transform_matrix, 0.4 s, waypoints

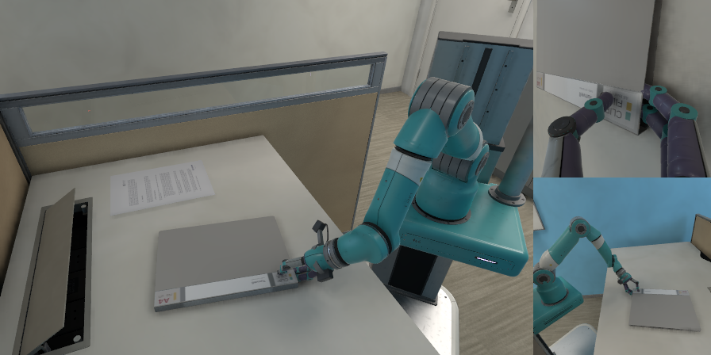R 405 -301 23, 7 -72 -69, -54 56 -63, 16, tips 0 -16 122, 10 18 124, -10 11 122. Camera 914 -136 657, -75 -32 -57, -40 92 1
matrix: -0.836 -0.544 0.068 0.405 -0.420 0.556 -0.717 -0.301 0.352 -0.628 -0.693 0.023; gripper: 0.016; thumb: 0.000 -0.016 0.122; index: 0.010 0.018 0.124; middle: -0.010 0.011 0.122

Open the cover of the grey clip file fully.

matrix: -0.634 -0.770 0.070 0.411 -0.546 0.382 -0.745 -0.300 0.547 -0.511 -0.663 0.025; gripper: 0.017; index: 0.010 0.013 0.122; middle: -0.010 0.019 0.124
